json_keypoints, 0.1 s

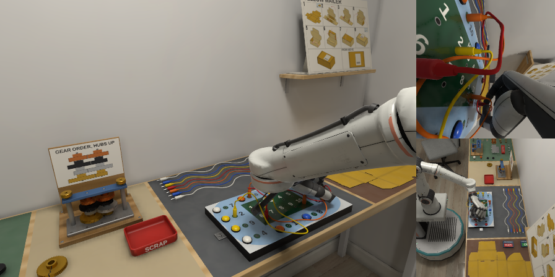R 481 -270 47, -34 -75 -57, 86 -49 13, 0, tips 22 56 153, 26 77 156, 9 62 93, -14 58 83, -30 58 75. Base. Camera 91 312 419, 84 -45 -31, -48 -88 -3
{"arm": {"points": [522.0, -180.3, 115.9, 472.4, -264.9, 46.2, 489.6, -274.8, 48.8], "thumb": [22.2, 55.8, 153.1], "index": [26.2, 77.1, 156.2], "middle": [9.0, 62.2, 93.4], "ring": [-13.8, 58.2, 83.1], "little": [-30.3, 57.9, 75.1]}, "base": [0.0, 0.0, 0.000]}

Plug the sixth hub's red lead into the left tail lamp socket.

{"arm": {"points": [520.3, -181.3, 105.6, 469.8, -265.9, 36.4, 487.1, -275.9, 38.8], "thumb": [25.2, 65.1, 149.3], "index": [28.1, 65.3, 150.5], "middle": [8.9, 62.2, 90.3], "ring": [-13.8, 58.8, 81.1], "little": [-30.2, 58.6, 72.7]}, "base": [-0.2, -0.1, 0.000]}
